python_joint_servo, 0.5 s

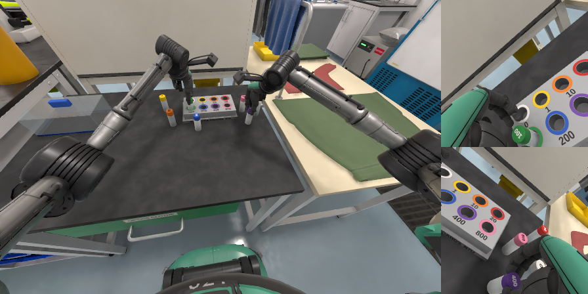R joints 68 47 -55 101 45 -77 44, 602 -200 896, -1 0 -100, 100 0 -1, 17, tips 15 31 125, 23 62 125, 6 64 125, -10 43 56, -22 42 51. L joints 72 6 -44 67 21 -83 37, 683 35 910, -1 1 -100, -100 0 1, 36, tips 15 -22 125, 24 -72 125, 6 -72 126, -10 -40 66, -22 -39 59. Torso joints 208. Base. Head -8 42. Camera 154 -12 1250, 61 -10 -78, -14 -99 2
right.servo_j([1.184, 0.826, -0.955, 1.760, 0.791, -1.352, 0.776])
right.gripper.move(0.017)
right.move_thumb(0.015, 0.031, 0.125)
right.move_index(0.023, 0.062, 0.125)
right.move_middle(0.006, 0.064, 0.125)
right.move_ring(-0.010, 0.043, 0.056)
right.move_little(-0.022, 0.042, 0.051)
left.servo_j([1.251, 0.108, -0.771, 1.171, 0.372, -1.446, 0.640])
left.gripper.move(0.036)
left.move_thumb(0.015, -0.022, 0.125)
left.move_index(0.024, -0.072, 0.125)
left.move_middle(0.006, -0.072, 0.126)
left.move_ring(-0.010, -0.040, 0.066)
left.move_little(-0.022, -0.039, 0.059)
torso.move(0.208)
base.move(0.000, 0.000, 0.000)
head.move(-0.138, 0.733)

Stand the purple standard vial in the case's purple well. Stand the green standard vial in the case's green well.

right.servo_j([1.275, 0.791, -0.913, 1.743, 0.859, -1.446, 0.716])
right.gripper.move(0.002)
right.move_thumb(0.016, 0.045, 0.121)
right.move_index(0.023, 0.057, 0.123)
right.move_middle(0.005, 0.057, 0.123)
left.servo_j([1.300, 0.128, -0.731, 1.172, 0.432, -1.471, 0.544])
left.gripper.move(0.039)
left.move_thumb(0.015, -0.019, 0.125)
left.move_index(0.024, -0.075, 0.125)
left.move_middle(0.007, -0.075, 0.126)
left.move_little(-0.021, -0.039, 0.060)
